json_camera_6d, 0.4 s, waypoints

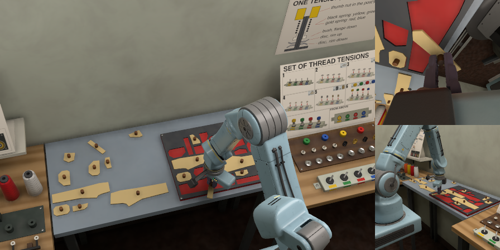R 81 197 1497, -6 62 78, 79 51 -35, 10. Base. Camera 1343, 5 -63 -78
{"arm": {"position": [0.081, 0.197, 1.497], "rotation": [0.611, -0.597, 0.520, 0.790, 0.507, -0.345], "gripper": 0.010}, "base": [0.000, 0.000, 0.000]}

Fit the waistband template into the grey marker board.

{"arm": {"position": [0.183, 0.175, 1.525], "rotation": [0.987, -0.085, 0.134, 0.150, 0.781, -0.607], "gripper": 0.001}, "base": [0.000, 0.000, 0.000]}
